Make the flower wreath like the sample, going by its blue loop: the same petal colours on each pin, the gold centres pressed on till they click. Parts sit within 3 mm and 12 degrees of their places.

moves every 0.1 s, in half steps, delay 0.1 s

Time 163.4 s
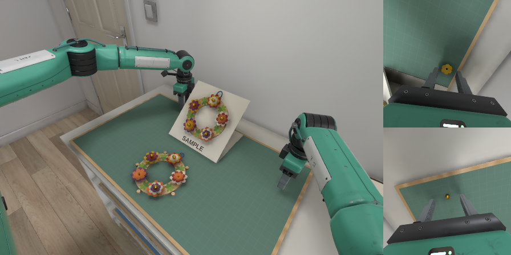C541 R576634345499600500432499427064e551566255 L493634446500600499547501588045e408561409

hold
hold
hold
L499510498500498500496
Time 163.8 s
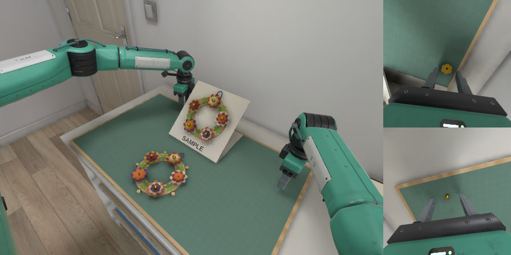C541 R576634345499600500432499427064e551566255 L493634446500600500547500588045e408561409

L499522498
L499526496501500502500
L498518497
L496508498
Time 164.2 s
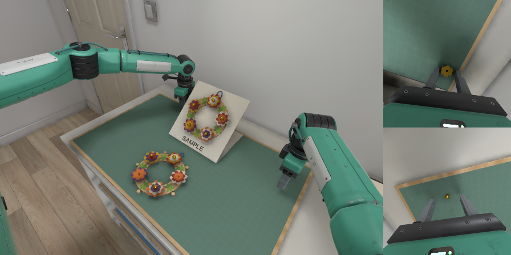C541 R576634345499600500432499427064e551566255 L493639446499600500547500589041e410564408

hold
hold
hold
hold
L499498498500500500488
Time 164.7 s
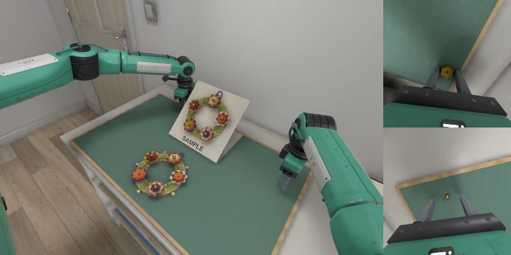C541 R576634345499600500432499427064e551566255 L493639446499600500546500589041e410564408

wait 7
L498498497
hold
L496498498
L496498498
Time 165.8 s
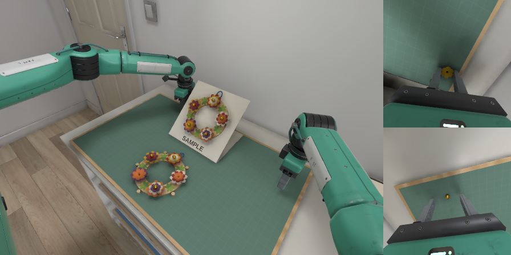C541 R576634345499600500432499427064e551566255 L493639446499600500547500589030e410564408

hold
L498494497
L497474495
L490450490e492470506
L474444465502504499500
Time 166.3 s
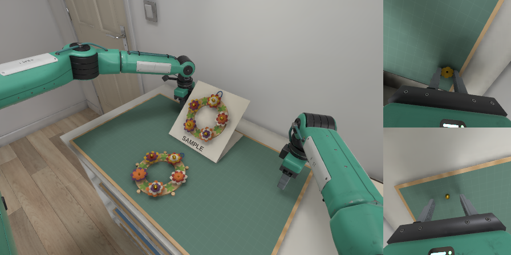C541 R576634345499600500432499427064e551566255 L493636445499600500546500589030e408561409

L454452437499506498500
L442472416499506498500
Re498504511 L443488403500506500500e431482520
L450500396498506501500e450484512
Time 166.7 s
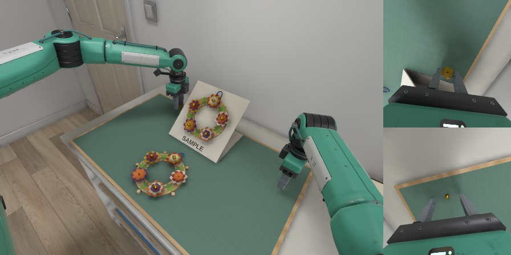C541 R576634345499600500432499427064e551566255 L485628434500600501549499587030e395556414

L457500391498506501500
L461498391498508501500
L465498388498508501500
L468500389498508501500
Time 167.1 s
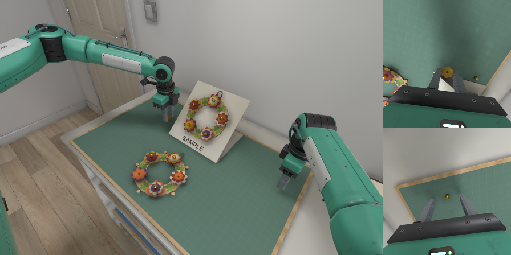C541 R576634345499600500432499427064e551566255 L475628412500600501553499585030e384553416

L469500388498508501500e500494500
L469500388498506501500
L471500387500506500500
L469500388500508500500
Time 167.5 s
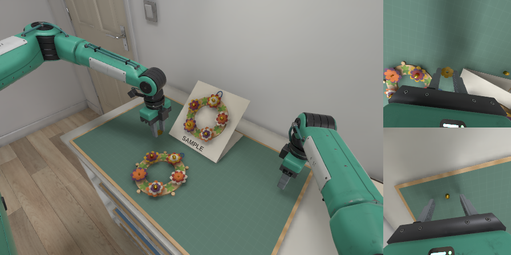C541 R576634345499600500432499427064e551566256 L469628389499600500558500582030e382551416

L470498389497508499500e524502496
L470498392497506499500e530498494
L470500397498506501500e542498491
L474502409
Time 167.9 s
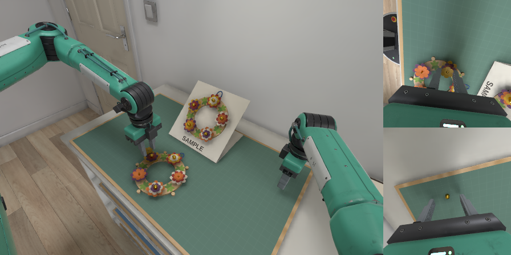C541 R576634345499600500432499427064e551566256 L461628363500600500562500578030e389551415

L479506427500504500500
L484514452
L493514476
L495510489
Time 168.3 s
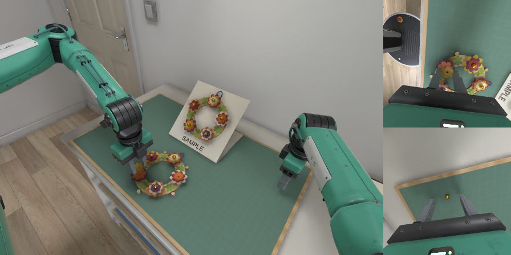C541 R576634345499600500432499427064e551565256 L458630350500600501564500577030e395553414

hold
hold
hold
hold
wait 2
